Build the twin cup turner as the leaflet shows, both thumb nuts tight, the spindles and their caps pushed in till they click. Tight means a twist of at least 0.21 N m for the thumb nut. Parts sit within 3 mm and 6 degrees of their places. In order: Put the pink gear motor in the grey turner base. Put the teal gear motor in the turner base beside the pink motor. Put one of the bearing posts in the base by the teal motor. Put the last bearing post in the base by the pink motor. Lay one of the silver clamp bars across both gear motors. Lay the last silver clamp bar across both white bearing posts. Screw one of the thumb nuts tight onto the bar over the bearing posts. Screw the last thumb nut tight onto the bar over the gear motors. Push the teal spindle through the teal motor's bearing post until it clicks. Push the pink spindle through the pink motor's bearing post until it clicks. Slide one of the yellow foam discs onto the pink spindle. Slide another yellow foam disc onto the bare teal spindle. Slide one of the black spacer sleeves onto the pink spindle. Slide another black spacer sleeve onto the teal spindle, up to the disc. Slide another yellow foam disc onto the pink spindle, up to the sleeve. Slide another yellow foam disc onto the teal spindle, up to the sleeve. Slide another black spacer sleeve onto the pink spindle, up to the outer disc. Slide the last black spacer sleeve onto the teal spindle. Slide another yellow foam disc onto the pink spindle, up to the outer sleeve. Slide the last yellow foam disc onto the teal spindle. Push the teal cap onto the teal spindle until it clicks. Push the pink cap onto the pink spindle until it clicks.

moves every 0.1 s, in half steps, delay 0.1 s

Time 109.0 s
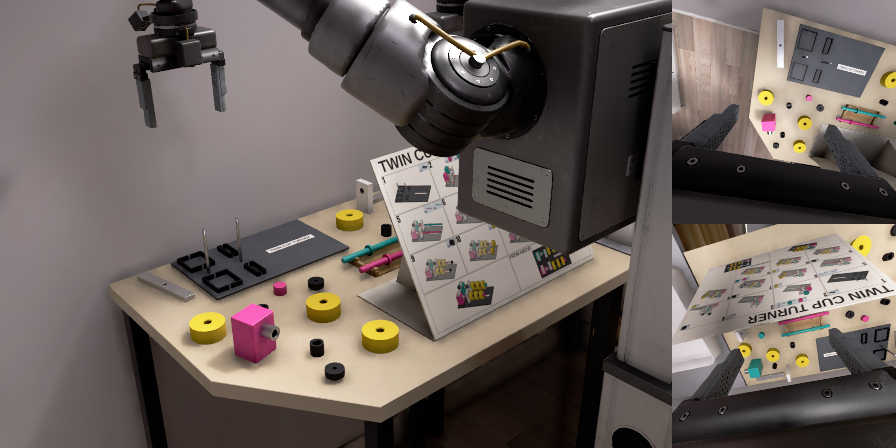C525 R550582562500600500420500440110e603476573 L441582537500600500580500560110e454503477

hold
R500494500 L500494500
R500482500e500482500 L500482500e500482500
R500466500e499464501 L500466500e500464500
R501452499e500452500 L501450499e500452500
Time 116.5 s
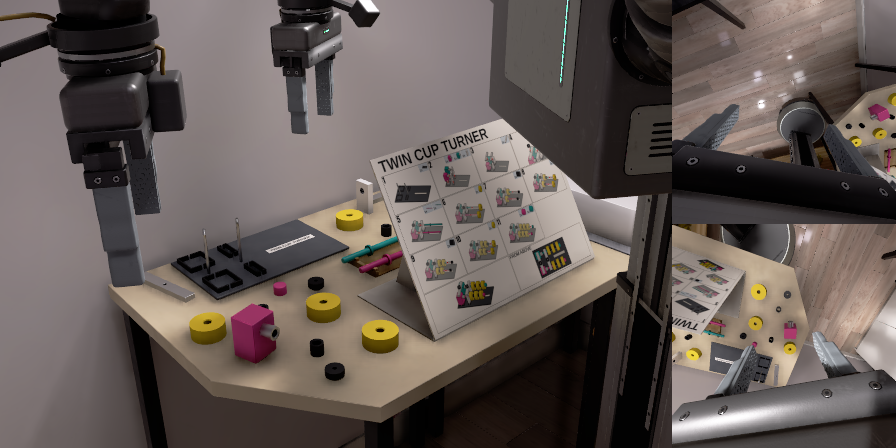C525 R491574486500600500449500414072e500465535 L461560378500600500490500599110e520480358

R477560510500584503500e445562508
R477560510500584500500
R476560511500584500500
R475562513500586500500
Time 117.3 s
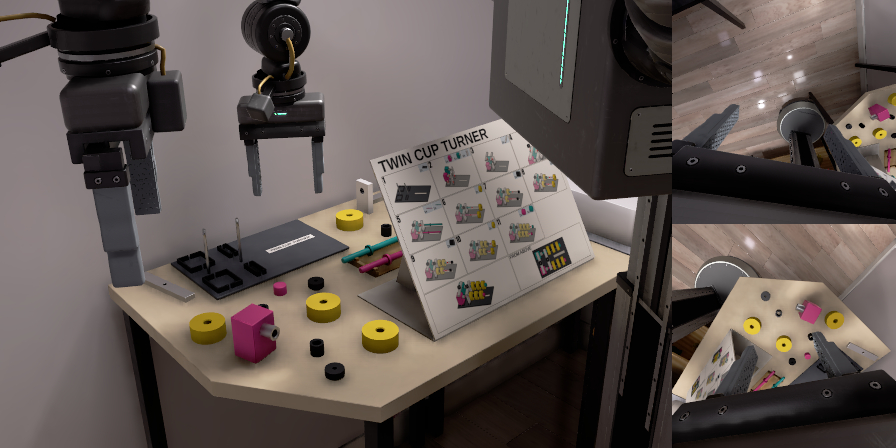C525 R481599491501600500401501515072e482491539 L461559378500600500490500599110e520480358

R476562511500586500500
R476560511500584500500
R476560511500584500500
R479562511502584501500e483558502
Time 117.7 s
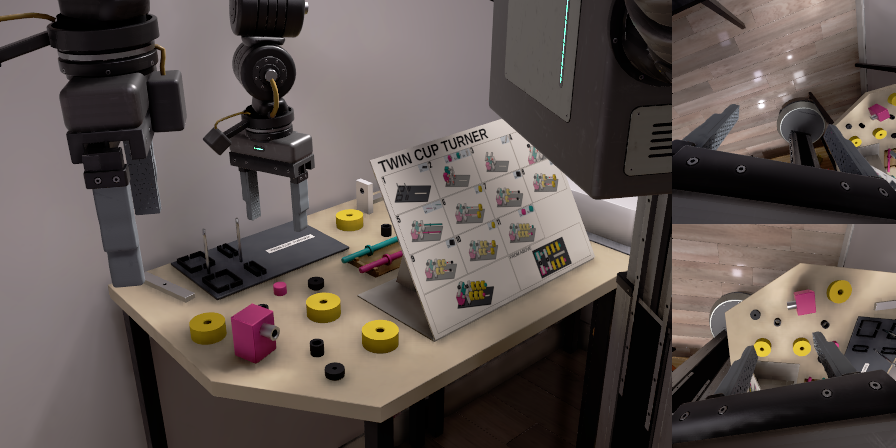C525 R476612493501600500427500568072e477504541 L461559378500600500490500599110e520480358

R477562510500584503500e485558506
R477562510499584502500e488558506
R477562510499584502500e489562514
R477562510500584500500
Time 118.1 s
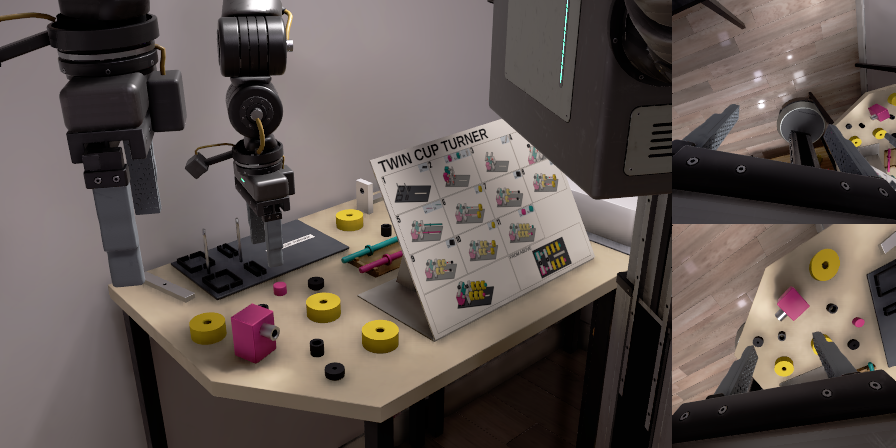C525 R471624495500600500477500597072e474516542 L461559378500600500490500599110e520480358

R477562510500584500500e492580519
R479562511500584500500e494580523
R480562510500580500500e499578517
R484556508502564501500e500560503
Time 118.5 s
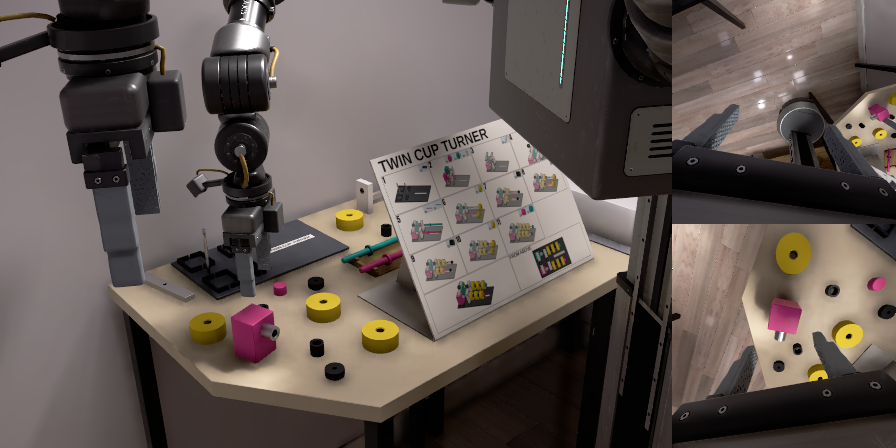C525 R467637497501600500536500593072e473532546 L461559378500600500490500599110e520480358

R488546506502546501500e501544498
R494526501499524502500
hold
R500500500
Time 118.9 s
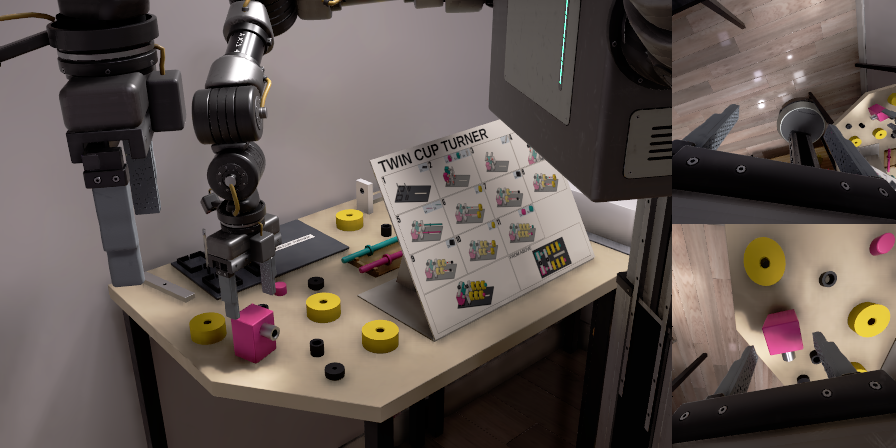C525 R464645498500600500560500580072e473538546 L461559378500600500490500599110e520481358

hold
hold
R500514500
R500530500502500501500
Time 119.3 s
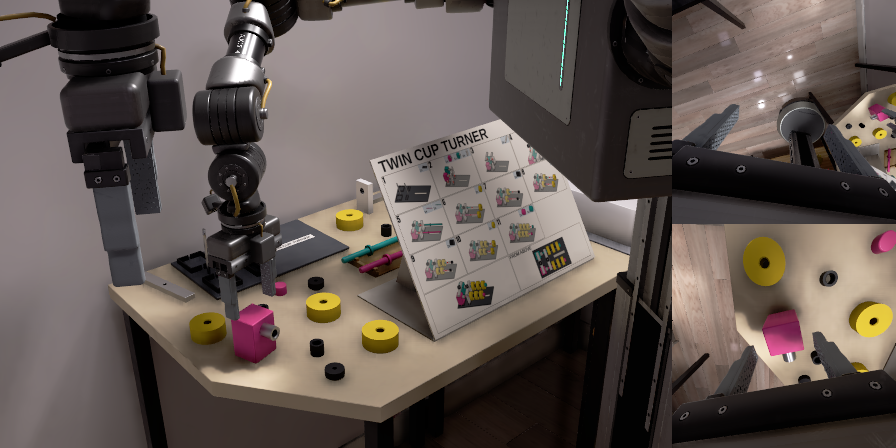C525 R464645498500600500560500580072e473539546 L461559378500600500490500599110e520481358

R502540501
R500538500
R500534500
R499528502
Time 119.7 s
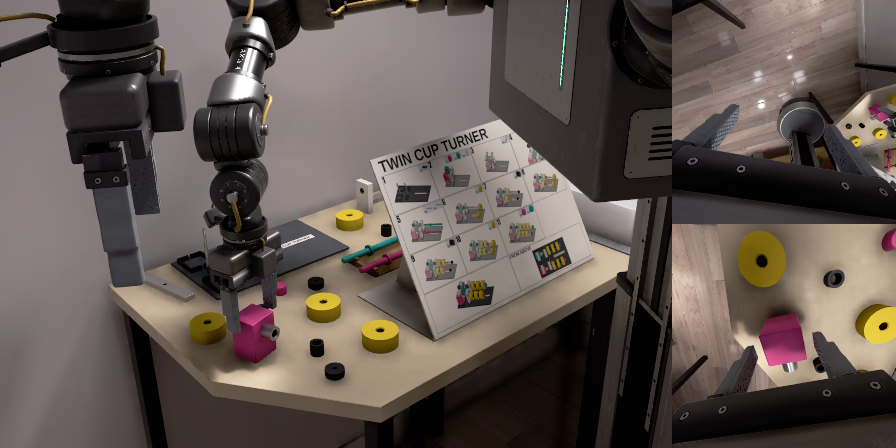C525 R464653498500600500560500580072e474545544 L461559378500600500490500599110e520481358

R500516503
hold
R500500500
hold
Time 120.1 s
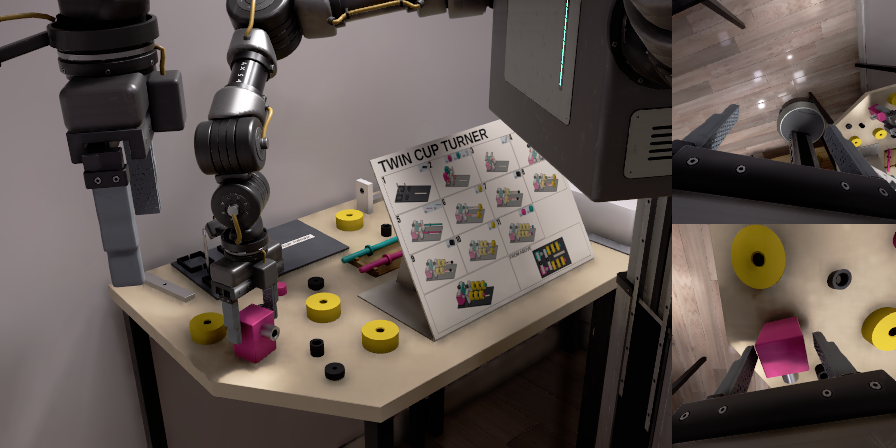C525 R464656498500600500560500580072e474546544 L461559378500600500490500599110e520481358

hold
R500500500500500500460
R500500500500500500460
R500498500500500500460
R501498498500500500460
R500500500500500500460
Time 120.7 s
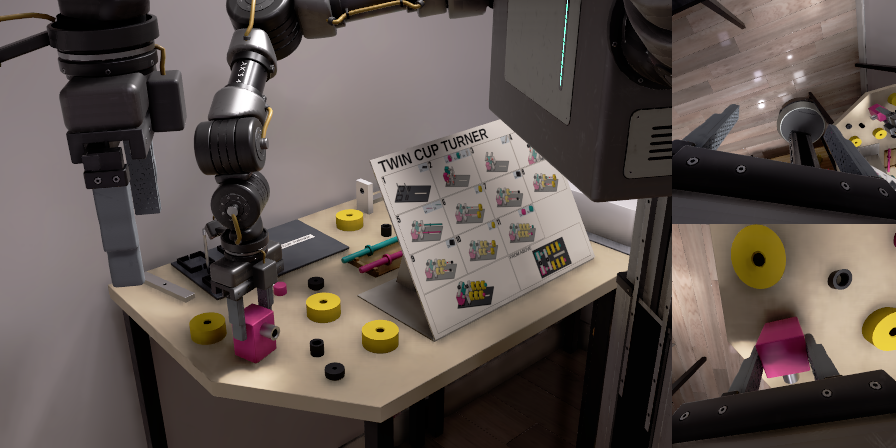C525 R464656498500600500560500580050e474546544 L461559378500600500490500599110e520481358

R500500500500500500490
R500498500500500500490
R502498501500500500490
hold
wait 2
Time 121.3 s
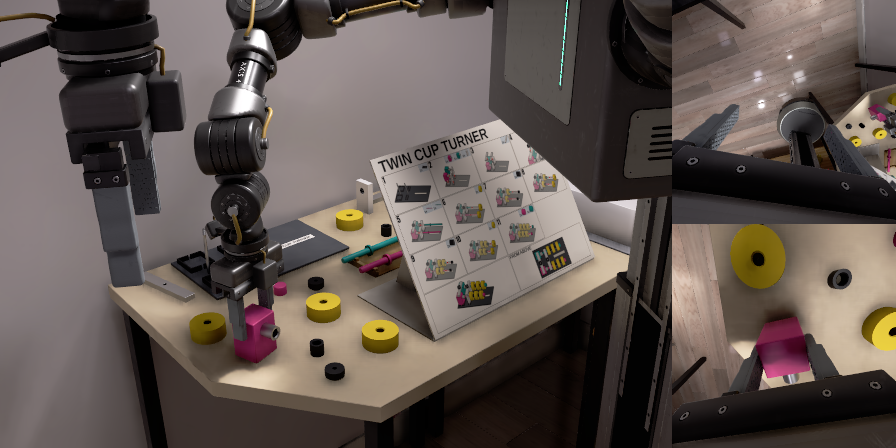C525 R464656498500600500560500580049e474546544 L461559378500600500490500599110e520481358

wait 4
R501498498
hold
hold
R500498500
hold
hold
R499482504500496500500
R496464515500490497500
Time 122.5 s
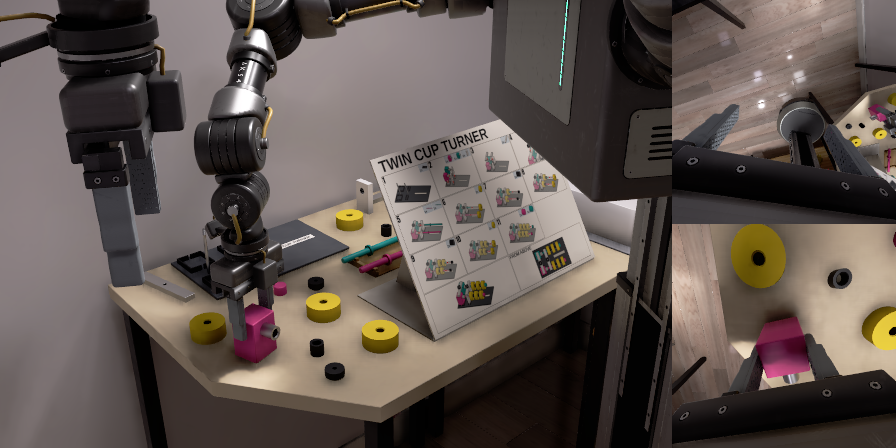C525 R464655498500600500559500581049e474546544 L461559378500600500490500599110e520481358

R488452541501470496500
R483454570502448494500e502460555
R473462596503432492500e505464562
R466472605505426491500e511472564
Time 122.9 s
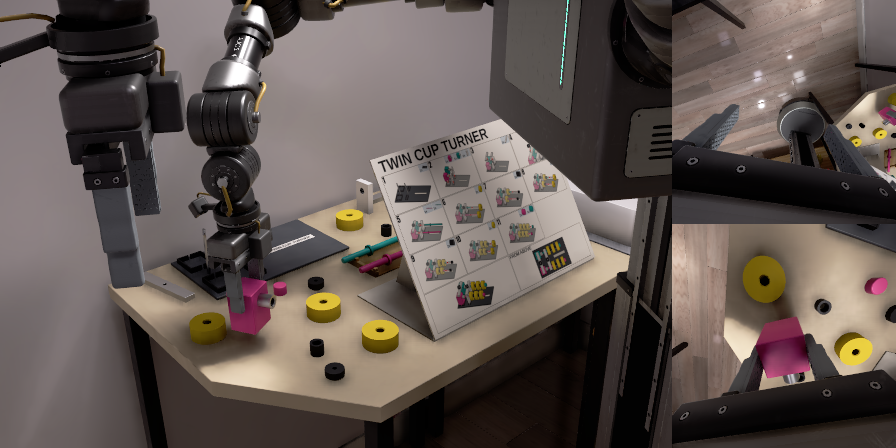C525 R461646511503600502531497595049e474537554 L461559378500600500490500599110e520480358

R460484609506424492500e511482554
R458488609506422492500e510492549
R455494609508422493500e513502545
R456500608509424495500e514510541
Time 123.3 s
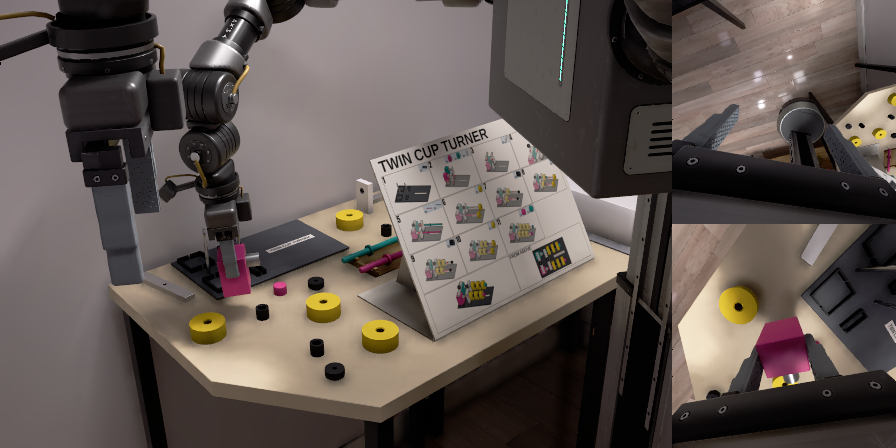C525 R452643533506599509477493597049e477536565 L461559378500600500490500599110e520480358

R458508596508432496500e513514533
R464518581507442498500e508516522
R477524548506464499500e507520511
R490522520502482501500
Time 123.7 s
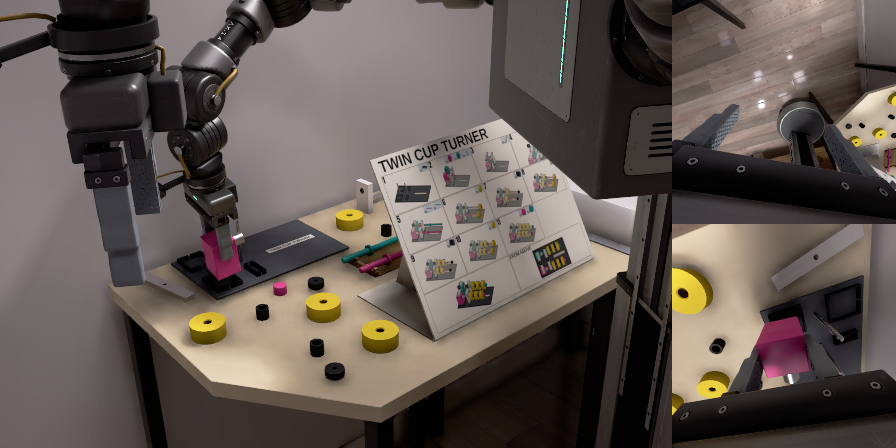C525 R445647549503599516442489581049e479539569 L461559378500600500490500599110e520480358

hold
R501502498
hold
hold
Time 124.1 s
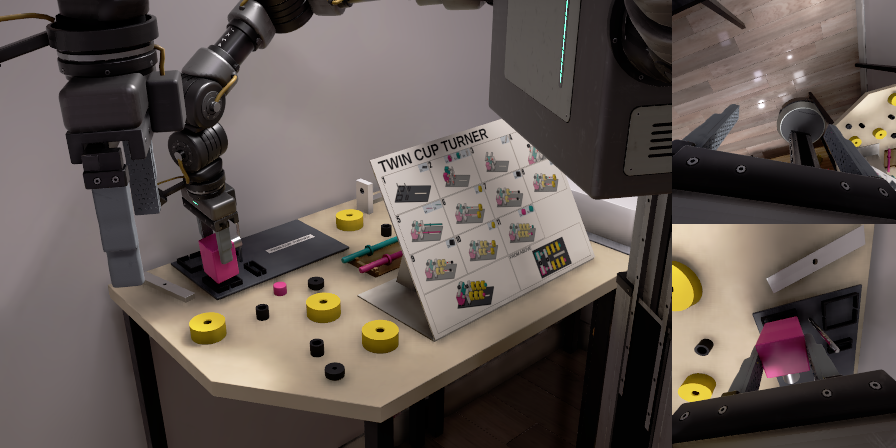C525 R445648550502599515440489579049e479540570 L461559378500600500490500599110e520480358

hold
R500508500
R500514500
R501514496
R499506492
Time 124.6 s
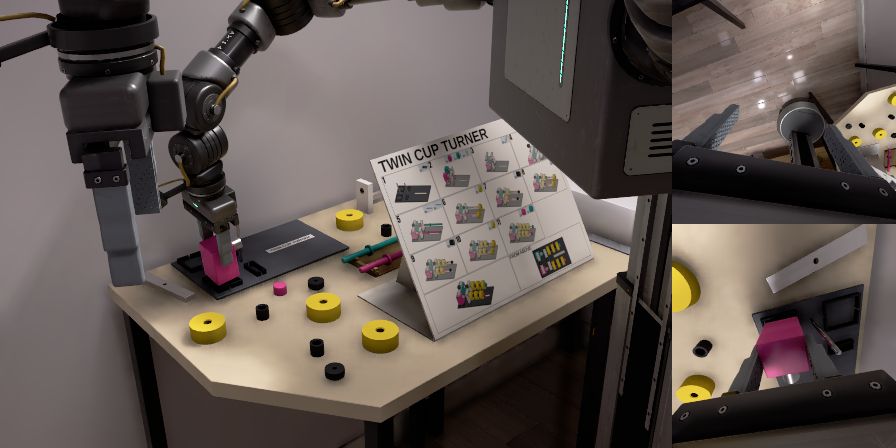C525 R445650550503599515440489579049e479542569 L461559378500600500490500599110e520480358

R499504494494500501500
R500506500489500501500
R502510504482498504500
R502508507479500504500
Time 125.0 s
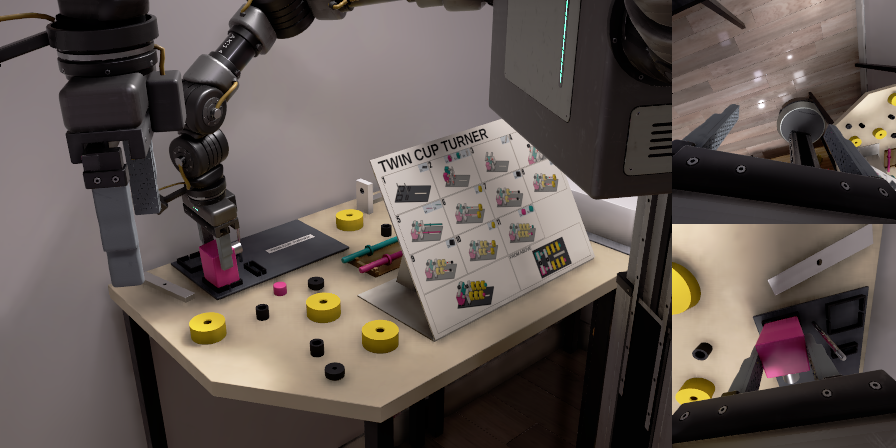C525 R445652550502599511440492579049e480543572 L461559378500600500490500599110e520480358

R501508506482500504500 L501500498
R502506504488500503500
R502502504 L501500498
hold
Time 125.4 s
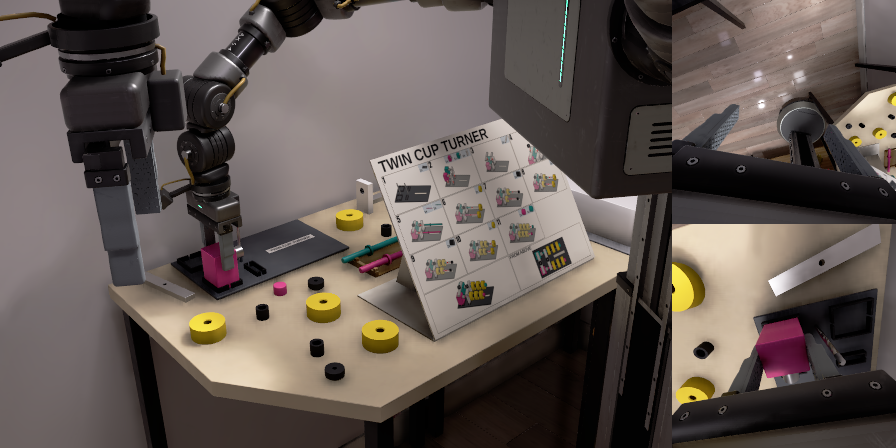C525 R445653551499600500440500580049e483544579 L462559378500600500490500599110e520480358

hold
R500502500500500500510
R500502500500500500507
hold
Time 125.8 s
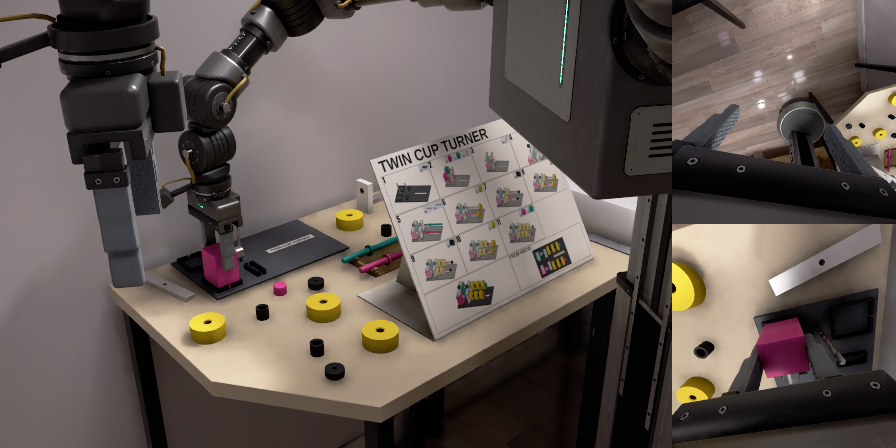C525 R445653551499600500440500580049e483544579 L462559378500600500490500599110e520480358

hold
hold
hold
hold
hold
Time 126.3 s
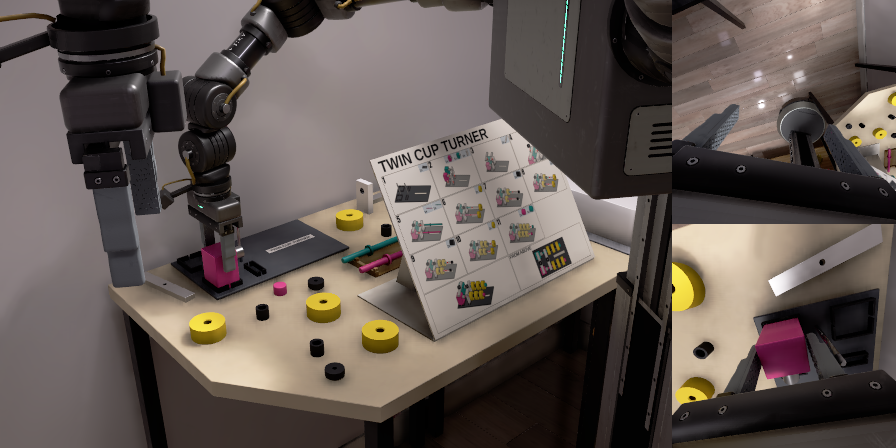C525 R445654551499600500440500580056e483544579 L462559378500600500490500599110e520480358

hold
R502478501
R508456503
R529440515499500502500
R558442530498500503500
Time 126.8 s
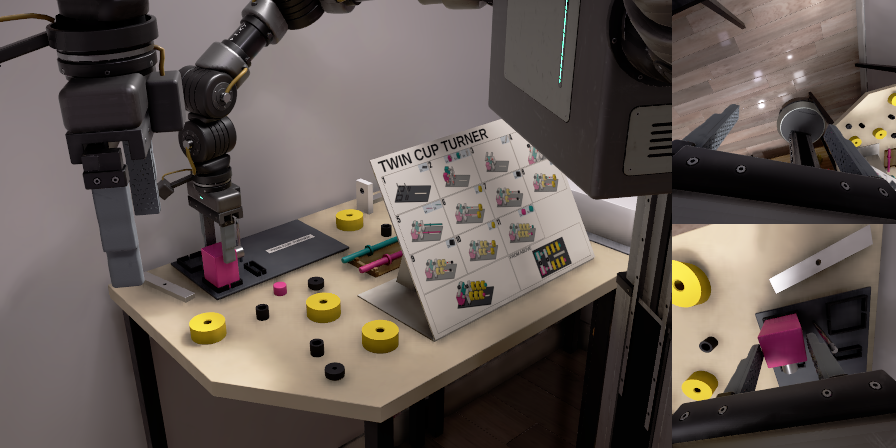C525 R447647552499600500440499580056e485539584 L461560378500600500490500599110e520480358

R585454551496502505500 L502498501
R603472566493502505500
R610488576493502505500e604502617
R610492584495502506500e619510614
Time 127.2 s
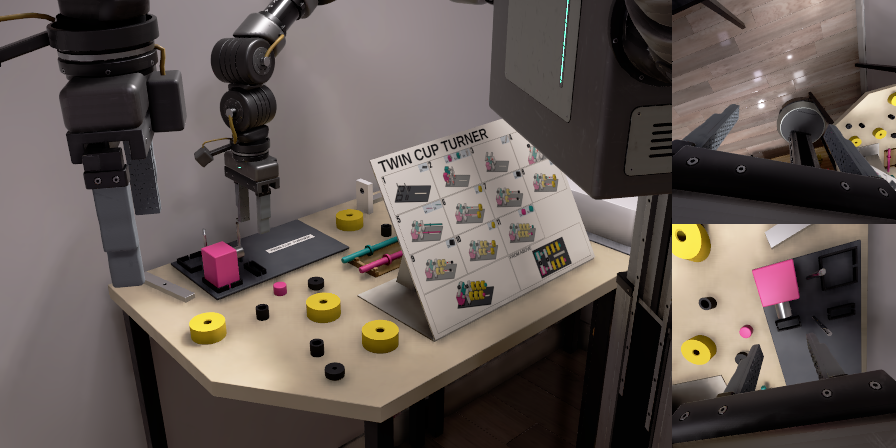C525 R466640564495600496441500580056e501535605 L461559378500600500490500599110e520480358

R607496587495502506500e628504603
R606498585495502506500
R606498585495502506500
R605500587495502506500
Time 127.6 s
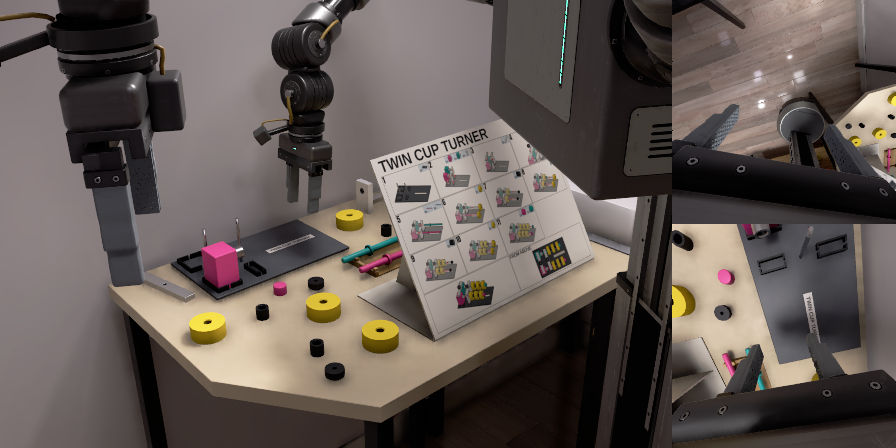C525 R487639581490599493442499581056e528536624 L461559378500600500490500599110e520480358

R602502590495504506500
R604502591495504506500
R604502591494502508500
R601504592494502508500
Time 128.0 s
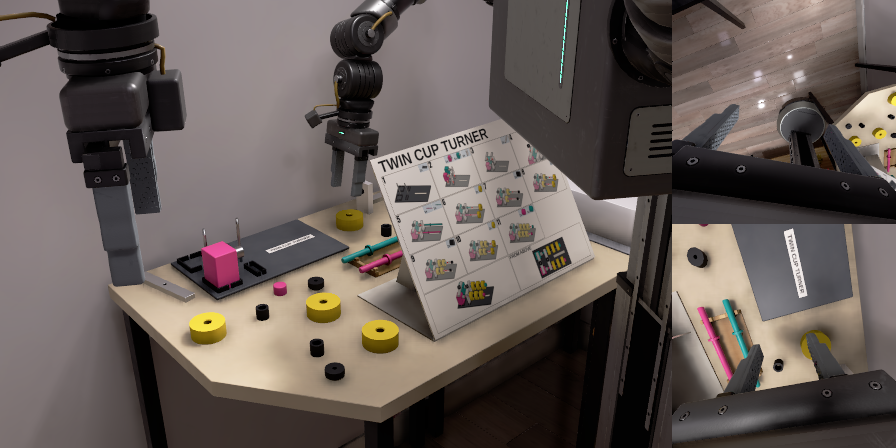C525 R508639600484598490443500582056e562536633 L461559378500600500490500599110e520480358

R601506592495502506500e653496493
R599506591495502506500e638496483
R599506591495502506500e623494477
R600508593495502506500e602488473
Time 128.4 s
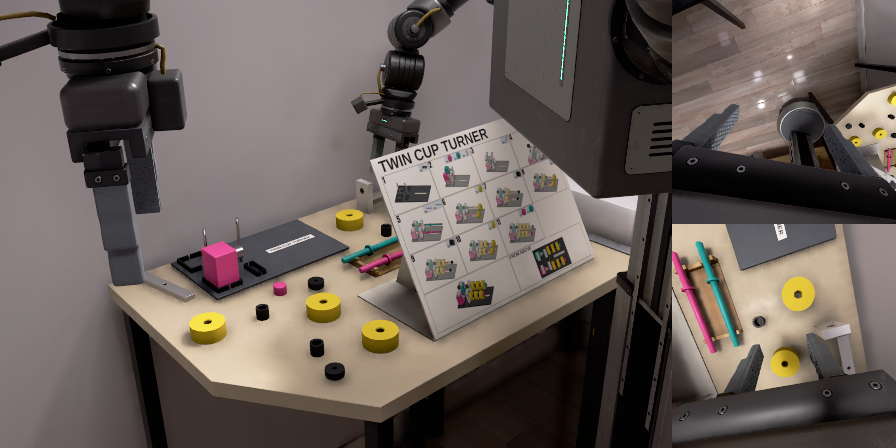C525 R528641618480597486445500583056e591534630 L462559378500600500490500599110e520480358

R598510592495502506500e581488475
R593512588497502508500e563492478
R574516571498502506500e541500484
R550518547499502504500
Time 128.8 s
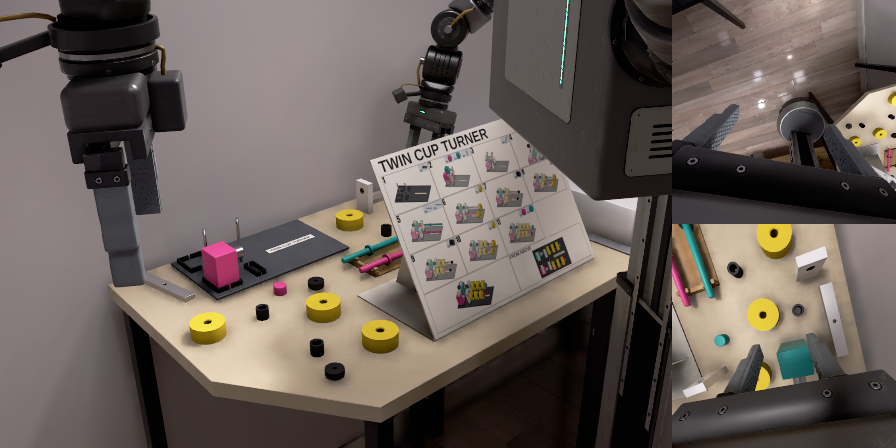C525 R547643635475595484446500584056e604533626 L462559378500600500490500599110e520480358

R524516524
hold
R500500500
hold
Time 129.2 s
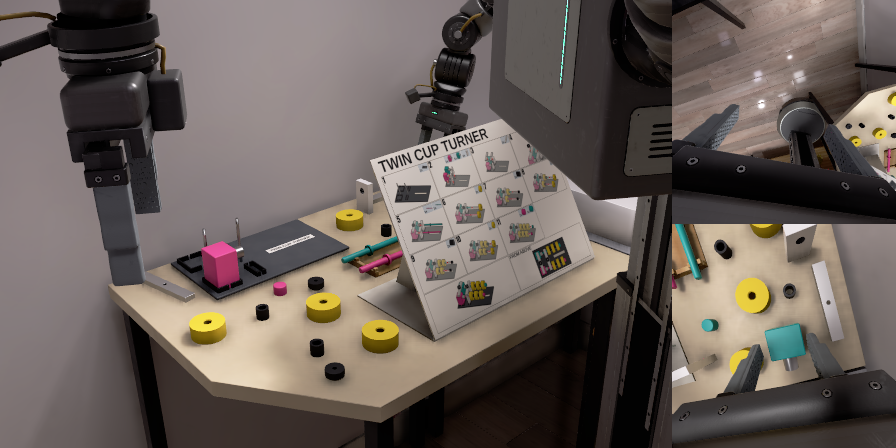C525 R550645639474595484446499584056e605534625 L461559378500600500490500599110e520480358

hold
R500514500500500500515
R500530503
R499540502
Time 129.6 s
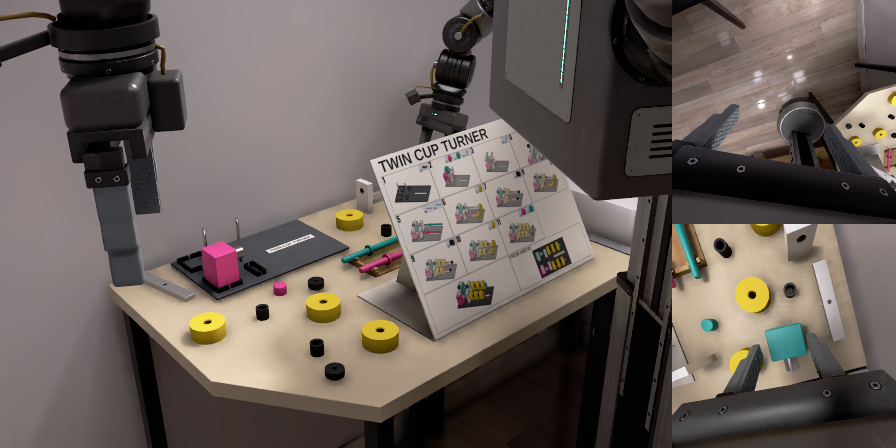C525 R550647639474595484446499584071e604535626 L462559378500600500490500599110e520480358

R499540502498498499500
R500534500
R500526500500500500500
R501514498
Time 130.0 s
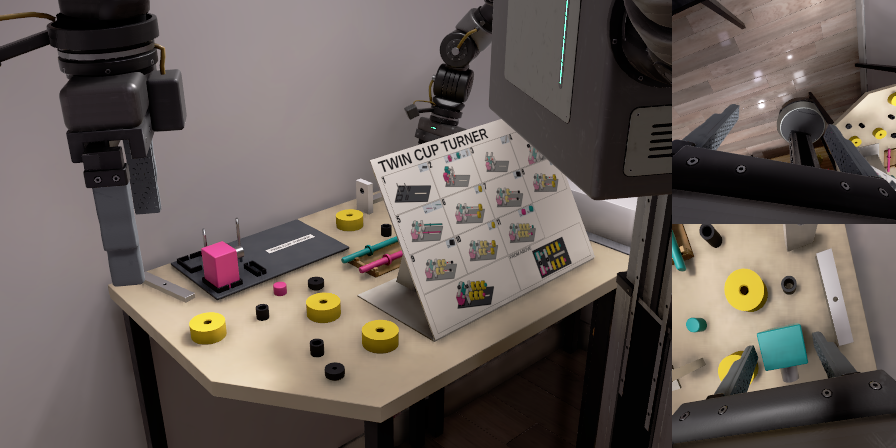C525 R550655639474595483445500584071e601540627 L461559378500600500490500599110e520480358

hold
hold
hold
R500500500500500500460
R500500500500500500460
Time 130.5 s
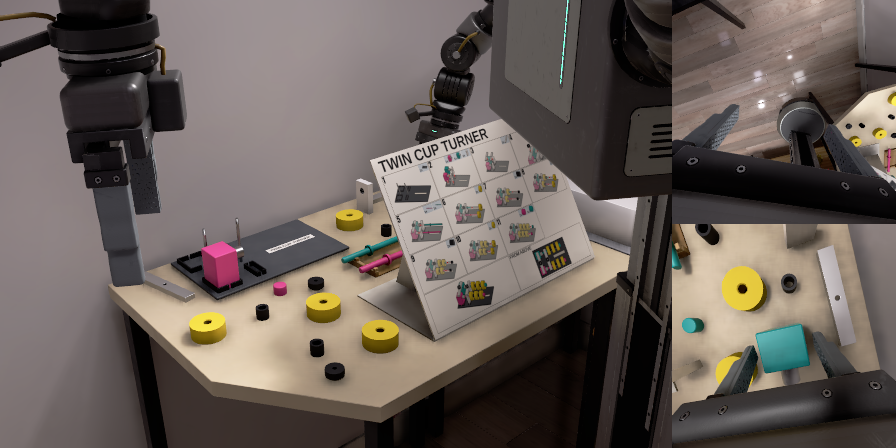C525 R550655639474595483446500584071e601540627 L461559378500600500490500599110e520480358

R500500500500500500460
R500500500500500500460
R500500500500500500460
R500500500500500500490
